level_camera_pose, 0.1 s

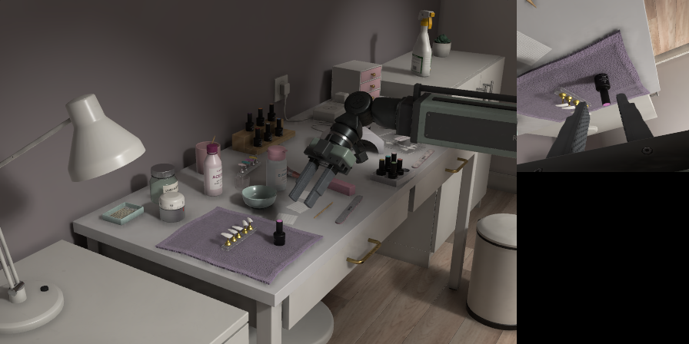R 99 614 1356, -55 68 -48, 66 0 -75, 38. Camera 709, 0 38 93, 100 0 0
R525653589445568452566500425038

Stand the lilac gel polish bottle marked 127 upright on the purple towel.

R525653589444567451566500425038
